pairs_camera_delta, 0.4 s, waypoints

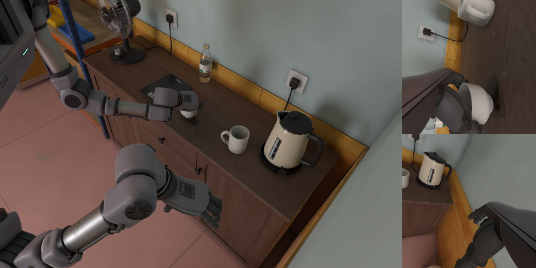R -23 182 664, -4 67 74, 100 -1 6, 96, tips 15 -12 123, 26 105 124, 5 106 125, -16 106 122, -40 102 103. L -56 -119 1241, -10 9 99, -99 7 -11, 75, tips 15 -3 124, 25 -92 126, 5 -93 125, -12 -43 56, -28 -40 51. Base. Camera 907, 4 -67 -74

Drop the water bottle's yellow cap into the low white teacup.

R: position x=+0 y=+0 z=+0 | L: position x=+0 y=+9 z=+10 grip=-15 thumb thumb_x=+1 thumb_y=-20 thumb_z=+0 index index_x=-1 index_y=+12 index_z=+0 middle middle_x=+0 middle_y=+12 middle_z=-1 ring ring_x=+0 ring_y=+0 ring_z=+0 little little_x=+0 little_y=+0 little_z=+0 | base forward=+0 left=+0 turn_left=+0.0
